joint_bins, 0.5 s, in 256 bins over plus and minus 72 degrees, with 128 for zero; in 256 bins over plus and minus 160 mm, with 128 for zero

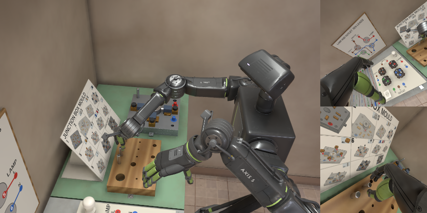R joints 90 2 -101 62 -117 99 -60, 587 -51 116, 0 -1 -100, 50 -86 0, 30, tips 15 24 125, 24 69 125, 7 69 125, -10 40 66, -22 39 60. L joints 13 114 30 103 112 -89 24, 353 390 470, 0 0 -100, -100 0 0, 96, tips 15 12 123, 21 -106 124, 4 -106 125, -13 -107 122, -28 -104 102. Torso joints 424. Base. Camera 350 936 1173, 5 -77 -63, -100 -9 3

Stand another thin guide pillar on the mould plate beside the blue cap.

124 127 125 125 126 124 129 78 128 128 128 128 128 128 128 128 128 128 128 128 128 128 128 128 128 128 128 128 128 128 255 128 128 128 128 128 128 128 128 128 128 128 128 128 128 128 128 128 128 128
